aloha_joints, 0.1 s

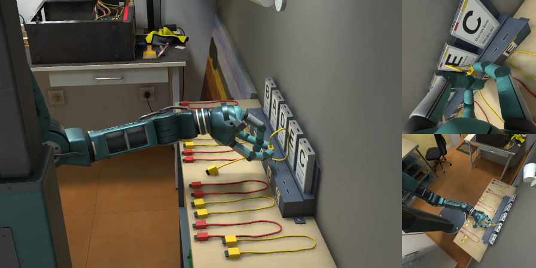R joints 72 5 87 -114 -21 -68, 170 -549 112, -3 -87 -49, 2 49 -87, 21, tips 0 22 125, 16 9 151, -15 8 151. Torso joints 670. Base. Camera -807 -291 688, 87 -9 -48, -10 -99 0
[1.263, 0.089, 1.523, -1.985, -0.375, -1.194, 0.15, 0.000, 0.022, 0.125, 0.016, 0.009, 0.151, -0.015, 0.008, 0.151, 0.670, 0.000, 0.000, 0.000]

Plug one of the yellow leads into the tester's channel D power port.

[1.302, 0.147, 1.380, -2.242, -0.359, -0.916, 0.04, 0.000, 0.022, 0.124, -0.006, -0.004, 0.138, 0.007, -0.004, 0.138, 0.670, 0.000, 0.000, 0.000]
